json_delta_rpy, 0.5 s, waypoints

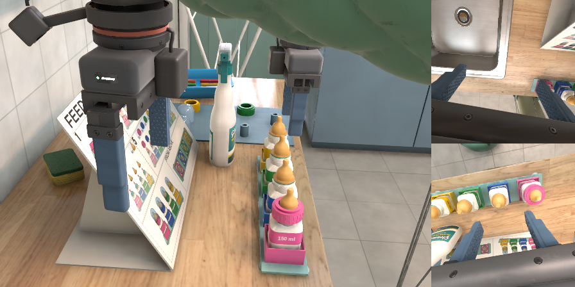R 494 215 1131, 1 0 -100, -19 98 0, 66. L 633 526 1207, 0 0 -100, 0 -100 0, 110. Base. Camera 492 874 1430, 17 -86 -48, -98 -20 2

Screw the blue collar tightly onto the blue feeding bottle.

{"right": {"position": {"x": 35.6, "y": -191.3, "z": 9.9}, "rotation": {"roll": -0.5, "pitch": 0.4, "yaw": 29.5}}, "left": {"position": {"x": 0.0, "y": 0.2, "z": 0.2}}}
